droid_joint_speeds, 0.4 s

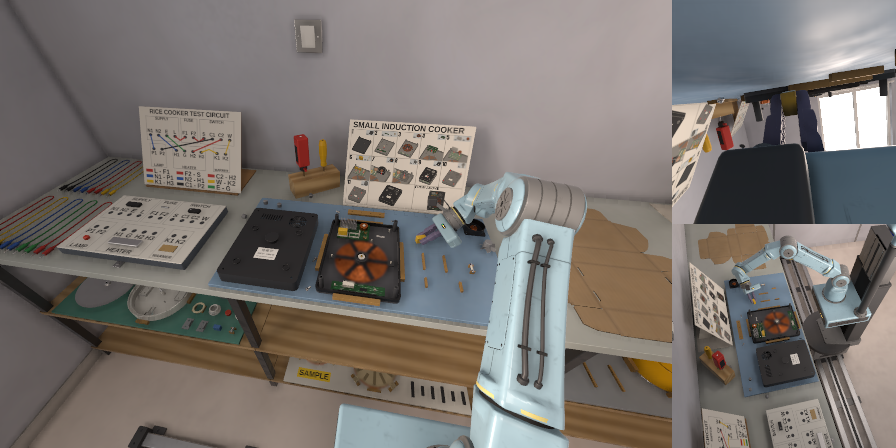R joints 12 53 3 77 11 99 14, 626 26 37, -23 74 -63, -95 -30 0, 13. Torso joints 404. Base. Camera 23 198 599, 74 12 -67, 16 -99 0

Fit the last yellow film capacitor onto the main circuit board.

[0.04, 0.07, 0.04, -0.03, 0.01, 0.06, -0.05, 1.00, 0.000, 0.000, 0.000, 0.000]
